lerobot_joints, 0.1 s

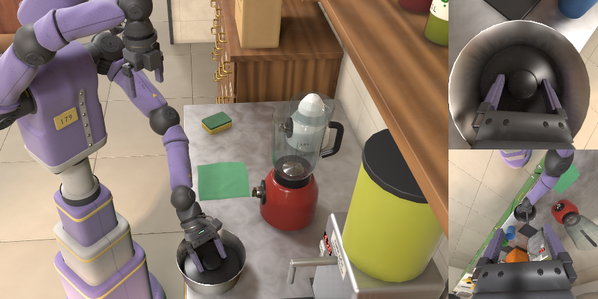R joints 148 -13 -127 44 -20 104 -133, 323 59 1360, 0 0 -100, 0 100 0, 68. L joints 57 10 -88 44 27 -28 -123, 514 48 904, 67 -15 -73, -22 -98 1, 62. Torso joints 498. Camera 1006 -475 1921, -49 57 -66, 76 65 0
{"right_j1.pos": 148.3, "right_j2.pos": -13.2, "right_j3.pos": -127.1, "right_j4.pos": 44.2, "right_j5.pos": -19.7, "right_j6.pos": 104.1, "right_j7.pos": -133.4, "right_grip.pos": 100, "left_j1.pos": 57.2, "left_j2.pos": 10.0, "left_j3.pos": -88.5, "left_j4.pos": 44.4, "left_j5.pos": 27.5, "left_j6.pos": -28.4, "left_j7.pos": -123.1, "left_grip.pos": 92, "t1.pos": 498.5}

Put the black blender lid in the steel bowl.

{"right_j1.pos": 148.3, "right_j2.pos": -13.2, "right_j3.pos": -127.1, "right_j4.pos": 44.2, "right_j5.pos": -19.7, "right_j6.pos": 104.1, "right_j7.pos": -133.4, "right_grip.pos": 100, "left_j1.pos": 57.0, "left_j2.pos": 10.7, "left_j3.pos": -88.4, "left_j4.pos": 45.7, "left_j5.pos": 26.9, "left_j6.pos": -29.0, "left_j7.pos": -122.5, "left_grip.pos": 92, "t1.pos": 498.5}
